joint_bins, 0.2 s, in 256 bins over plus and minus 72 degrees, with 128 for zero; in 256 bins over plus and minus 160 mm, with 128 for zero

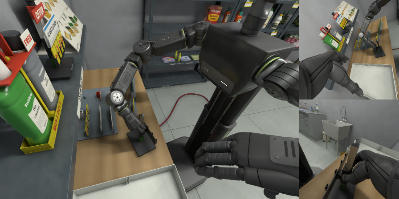R joints 71 22 -98 64 130 -69 -57, 462 -32 1000, -48 -2 -88, -6 100 1, 19, tips 12 22 104, 20 54 105, 5 55 105, -8 36 47, -18 35 43. L joints 138 69 -114 88 128 -81 -36, 482 341 1384, 1 0 -100, -55 84 0, 81, tips 13 10 103, 18 -89 104, 3 -90 105, -11 -90 102, -24 -88 86. Torso joints 897. Base. Camera 649 352 1609, -35 -63 -70, -90 42 7

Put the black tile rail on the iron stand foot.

127 126 126 124 129 128 125 14 128 128 128 128 128 128 128 128 128 128 128 128 128 128 128 128 128 128 128 128 128 128 255 128 128 128 128 128 128 128 128 128 128 128 128 128 128 128 128 128 128 128
